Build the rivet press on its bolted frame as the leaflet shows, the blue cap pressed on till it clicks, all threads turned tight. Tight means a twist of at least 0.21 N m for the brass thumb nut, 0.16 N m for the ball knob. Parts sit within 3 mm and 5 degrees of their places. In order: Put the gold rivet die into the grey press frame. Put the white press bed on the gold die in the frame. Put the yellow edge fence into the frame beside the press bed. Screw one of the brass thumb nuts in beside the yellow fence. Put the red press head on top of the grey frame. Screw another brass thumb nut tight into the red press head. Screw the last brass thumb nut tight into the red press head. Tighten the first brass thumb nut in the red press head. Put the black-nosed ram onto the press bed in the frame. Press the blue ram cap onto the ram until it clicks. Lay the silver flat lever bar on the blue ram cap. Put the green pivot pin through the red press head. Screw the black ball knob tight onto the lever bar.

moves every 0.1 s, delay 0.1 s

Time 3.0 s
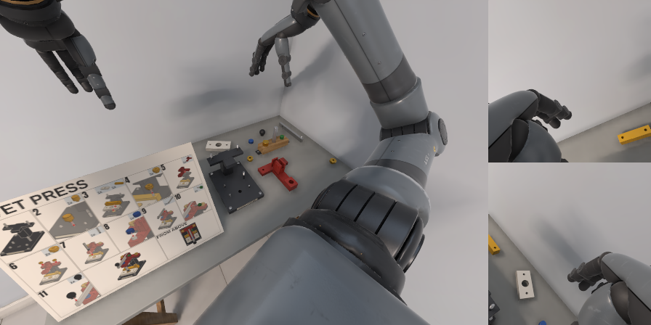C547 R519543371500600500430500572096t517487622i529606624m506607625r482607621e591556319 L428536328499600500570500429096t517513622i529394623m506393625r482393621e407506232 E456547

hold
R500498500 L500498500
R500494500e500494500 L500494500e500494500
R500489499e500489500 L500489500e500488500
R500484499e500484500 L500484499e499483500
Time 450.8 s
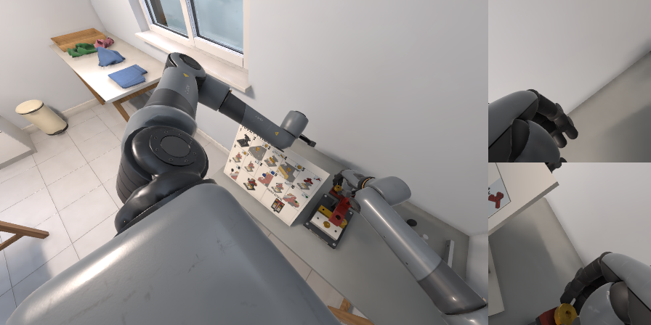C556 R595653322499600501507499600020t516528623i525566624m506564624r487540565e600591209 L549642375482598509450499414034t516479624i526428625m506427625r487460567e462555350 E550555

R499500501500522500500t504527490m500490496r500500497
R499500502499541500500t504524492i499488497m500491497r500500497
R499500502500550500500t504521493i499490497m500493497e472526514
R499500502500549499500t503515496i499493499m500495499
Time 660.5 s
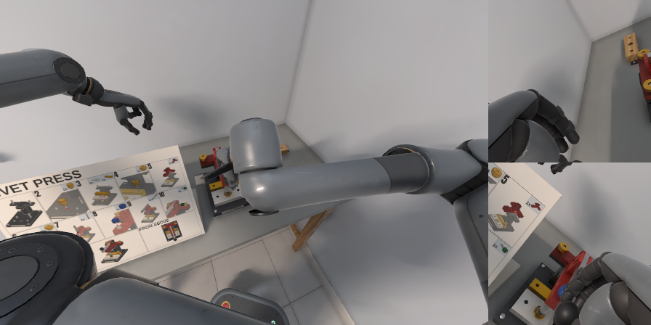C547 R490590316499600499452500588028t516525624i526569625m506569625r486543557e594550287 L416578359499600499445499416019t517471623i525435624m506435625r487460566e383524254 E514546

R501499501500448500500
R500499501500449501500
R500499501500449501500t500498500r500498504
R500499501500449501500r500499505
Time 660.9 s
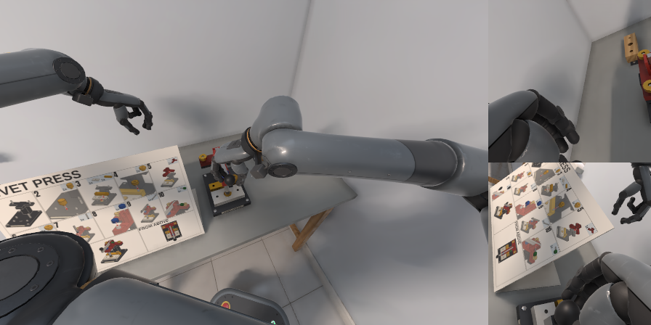C547 R490590316500600500405500530034t516523623i526573625m506573625r486543557e599549283 L416578359499600499445499416019t517471623i525435624m506435625r487460566e383524254 E514546

R500499501500448500500r500499505
R500500501500447500500r500499506
R499500501499447500500r500499505
R499499501499447500500
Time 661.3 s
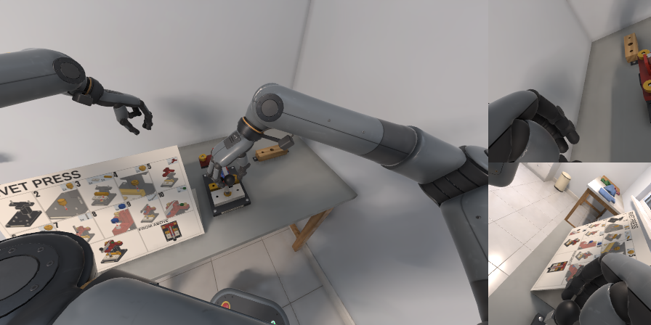C547 R490591317499600501410499456035t516521623i526573625m506573625r487541563e589554289 L416578359499600499445499416019t517471623i525435624m506435625r487460566e382524253 E514546

R499499500500459499500t501504500i500495500m500495500r500500502e463495513
R500500499500480499500
Ri500495500m500495500
R501500500i500498500m500499500
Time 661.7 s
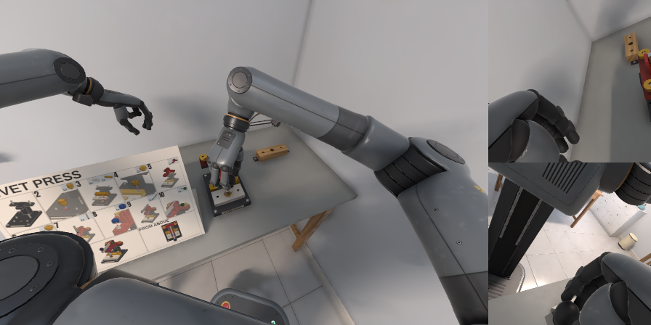C547 R490591317499600499448499414030t517524623i526570625m506569625r487540566e575554295 L416578359499600499445499416019t517471623i525435624m506435625r487460566e383524253 E514546

R501500500501513500500t501514497i499493498m500494498r500500498
R500500500501533500500t502526492i499488496m500489495r500500497
R501500500500547500500t503526491i499487496m500488495
R502499499500552500500t503523493r500500497
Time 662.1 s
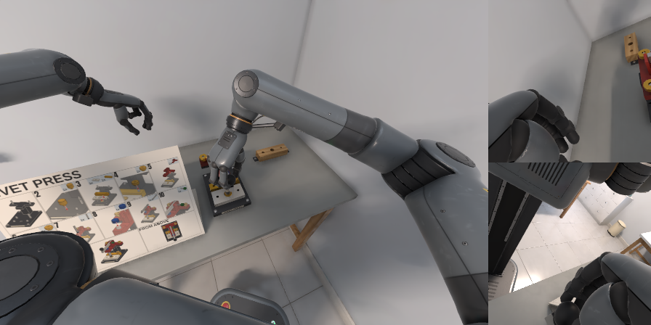C547 R490591317499600500431500428024t516527623i525568624m506567624r487540565e580555293 L416578359499600499445499416019t517471623i525435624m506435625r487460566e383524253 E514546

R501499498500553500500t504519494i499489497m500489496r500500497e539488480
R500499498500552501500t504517495i499490498m500491497
R499499499500551501500t504514496i499492498m500493498r500500497
R499499498500551501500t504512497i499493498m500494498e514498491
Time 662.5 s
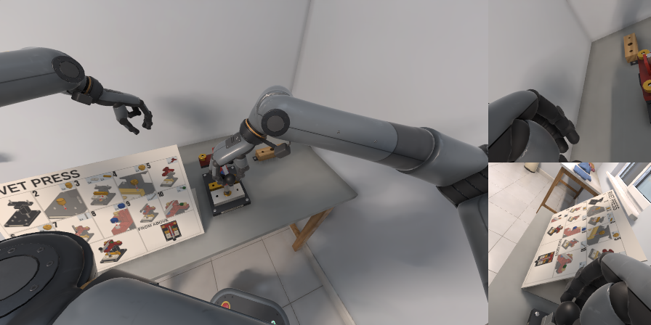C547 R490590317500600500400500496023t515528623i525567624m506567624r487540562e596550285 L416577359499600499445499417019t517471623i525435624m506435625r487460566e382524254 E514546

R500499499501550500500t505509498i500495499m500495499r500500497e504507497 Le500497500
R500499500501551500500t506507499i500497500m500495499
R499499500500553500500t506507499i500499500r500501498
R498499500500553501500t503505499i500501500
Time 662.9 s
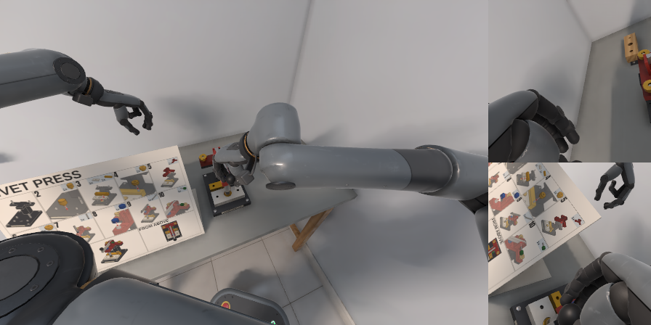C547 R490590316500600499424500565023t516527623i525564624m506569625r487540558e598551284 L416578359499600499445499416019t517471623i525435624m506435625r487460566e382524254 E514546

R500499500501544500500t500502500m500496499
R501500500501523500500t498499500i500499500m500499499r500499501
R502500499500501500500t498497500i500501500m500500499
R503500499500480500500t499497500m500501499
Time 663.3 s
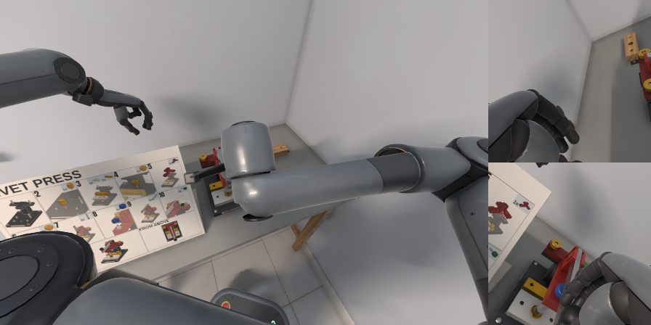C547 R489590316499600500473500596023t518528623i525565624m506571626r487541558e589550289 L416578359499600499445499416019t517471623i525435624m506435625r487460566e383524253 E514546

R503500499500468499500t499497500i500503500m500501500
R502500500500464500500t499497500i500503500m500502500
R500500500499463500500t500495500i501506500m500504500r500500503
R500499501500463500500t500495500m500502499r500500505e513498491
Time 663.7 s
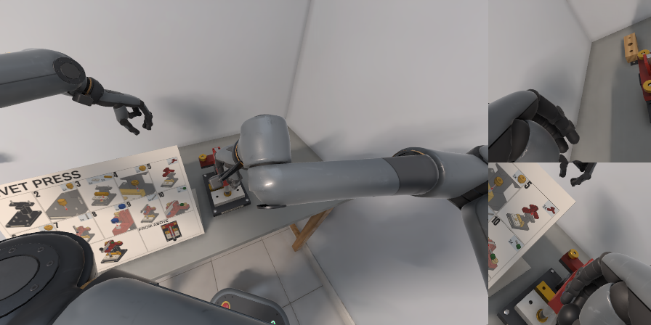C547 R490590316499600500438499579029t516525623i525568624m506572625r487540558e596551285 L416578359499600499445499416019t517471623i525435624m506435625r487460566e382524254 E514546

R500499501500470501500r500500506 L499500500
R500499501500484501500r500500505
hold
Ri500501500r500500502
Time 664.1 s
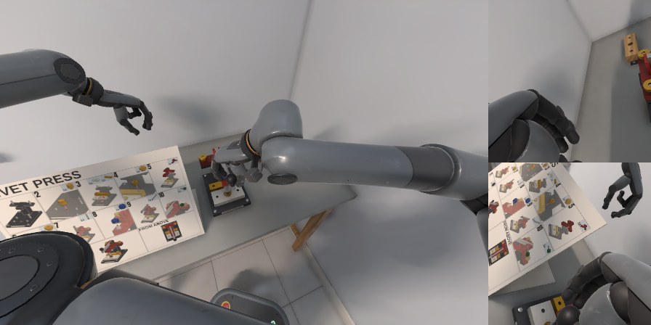C547 R490590316499600500412499547037t516520623i526573624m506574624r487540564e600551282 L416578359499600499445499416019t517471623i525435624m506435625r487460566e382524253 E514546

R500500499
Rt501501500
R501501500499501500500t501508499i500497500m500496499r500500499
R502501500t500503500m500496500r500500501 L501500500
Rt500507501i499491501m500491501
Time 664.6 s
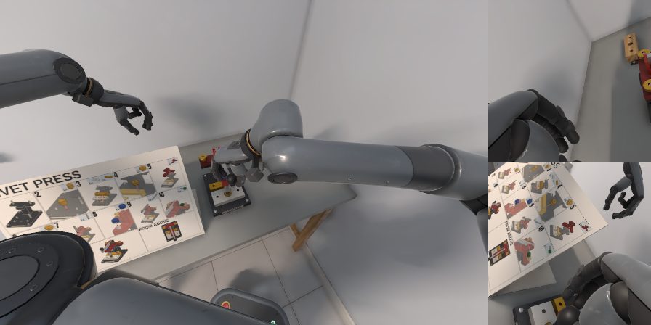C547 R490590316499600499412499547033t517524623i526573624m506573624r487540566e600551282 L416578359499600499445499416019t517471623i525435624m506435625r487460566e383524254 E514546

Rt500501500i500500501m500500501r500500501
Rt501514497i500494499m500495498r500501498
Rt503527491i499490496m500489495r500500497
Rt504534486i499484494m500483492r500500497
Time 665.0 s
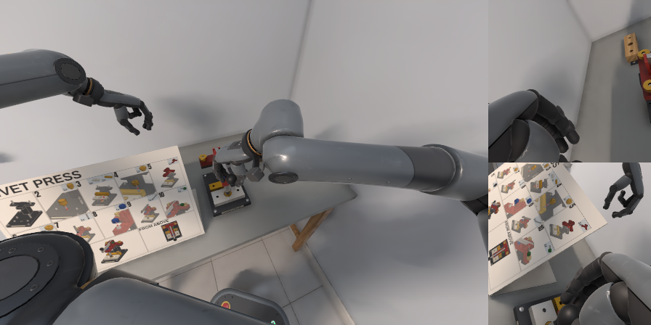C547 R490590316499600499412499548027t517526623i525569625m506570625r487540567e600551282 L416578359499600499445499416019t517471623i525435624m506435625r487460566e383524254 E514546

Rr500500497
Rt503533486i499484495m500480492r500500497
Rr500500497
Rr500500497
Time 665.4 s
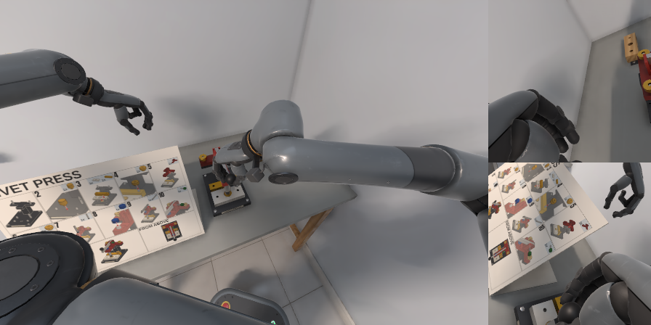C547 R490591316499600499412499547021t518530622i525566624m506569624r487540562e600551282 L416578359499600499445499416019t517471623i525435624m506435625r487460566e383524254 E514546

Rr500500497
R500499500500501500500
R500499500500505500500i499485495r500501498
R499499500500510500500t503531487i499487496m500482493r500501498
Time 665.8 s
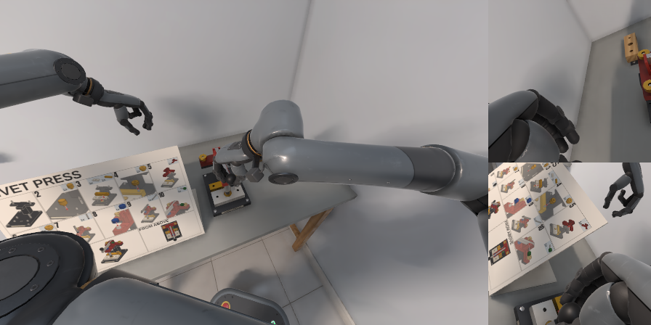C547 R490591316499600499413499549021t517529623i525565624m506569624r487540559e600551282 L416578359499600499445499416019t517471623i525435624m506435625r487460566e383524254 E514546

R499499500500512500500t502524491i499491497m500485495
R500499501500512500500t504527490i499490497m500484494r500501498
R500500501500513500500t505530488i499488496m500482493
R500500501501512500500t507533486i499487496m500480492r500502499
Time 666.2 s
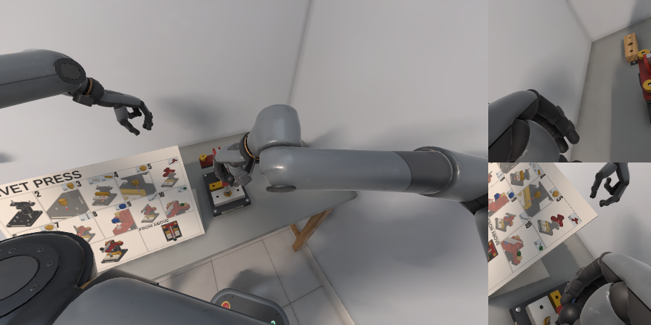C547 R490590315499600499422500563022t514529622i525564624m506570624r487542557e599551283 L416578359499600499445499416019t517471623i525435624m506435625r487460566e383524254 E514546

R501500501501508500500r500501500
R501499502500504500500t510534485
Rt510533486
hold
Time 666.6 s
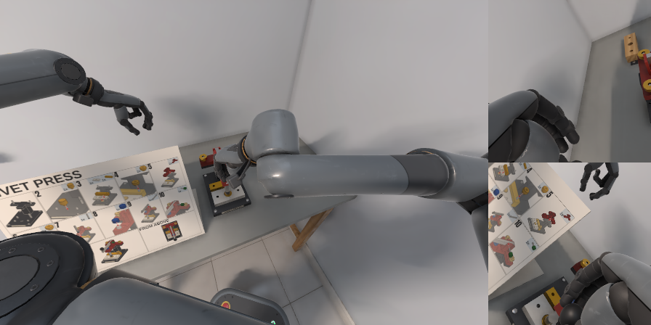C547 R490590315498600499428499570021t512529622i525563623m506570624r486543556e598552284 L416578359499600499445499416019t517471623i525435624m506435625r487460566e383524254 E514546

hold
R501500501500505500500t511532486i499489496
R501500501500510500500
R501500501500508499500
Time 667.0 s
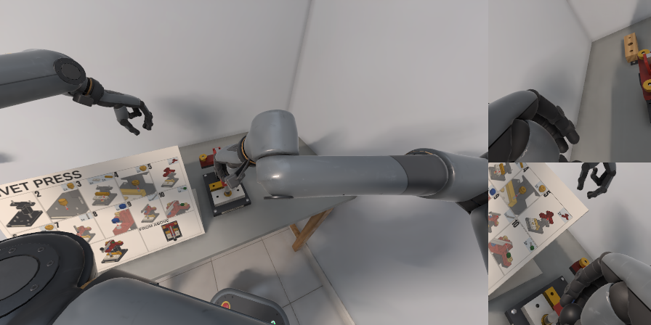C547 R490590315498600499431499573021t513529622i525564623m506570624r486543556e598552284 L416578359499600499445499416019t517471623i525435624m506435625r487460566e383524254 E514546

hold
hold
R502500501500506500500
R501500501500510500500
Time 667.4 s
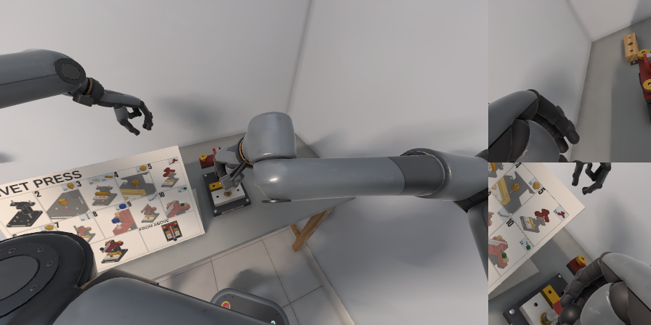C547 R490591315498600499435499576021t514530622i525563623m506570624r486543556e597552284 L416578359499600499445499416019t517471623i525435624m506435625r487460566e383524254 E514546

R501499501500508500500
Rt512532487i499490497
hold
hold
Rt506517495i500496498m500490496
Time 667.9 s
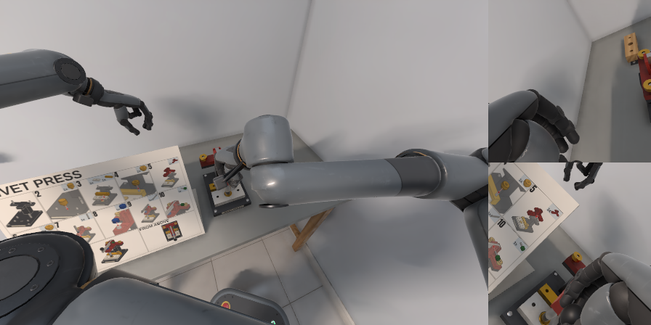C547 R489590315498600500440499580020t514530622i525563623m506570624r486543556e596552285 L416578359499600499445499416019t517471623i525435624m506435625r487460566e383524254 E514546

Rt499500500i500500499m500499500
Rt499499500i500501500m500501500
Rt499499499i500502500m500501500
Rt500499500i500502501m500502500
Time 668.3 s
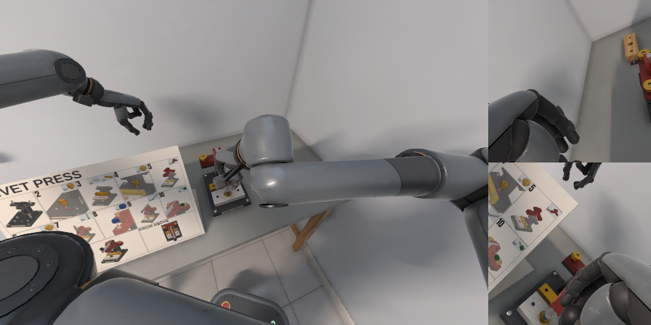C547 R490590315498600499441499581024t513527623i525564623m506571625r486543556e596552285 L416578359499600499445499416019t517471623i525435624m506435625r487460566e383524254 E514546

Rt500498500i500503500m500502500
Rt501491501i501508501m500506500r500499504
Rt503491501i501510501m500504500r500497506
Rt503494501m500502500r500497507
